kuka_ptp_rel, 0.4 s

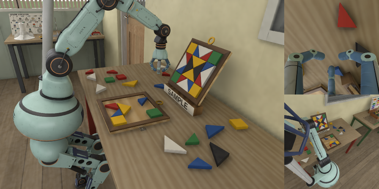R joints 0 24 88 0 57 62, 518 1 874, -1 0 -100, 48 -88 0, 38, tips 0 -27 132, 23 14 132, -23 13 132. Torso joints 155. Base. Camera -36 -1009 1323, 36 81 -47, 92 -39 2

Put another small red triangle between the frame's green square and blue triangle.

PTP_REL {A1 -4.74, A2 11.43, A3 -18.18, A4 -1.14, A5 6.73, A6 -5.97}
GRIP(37.8)
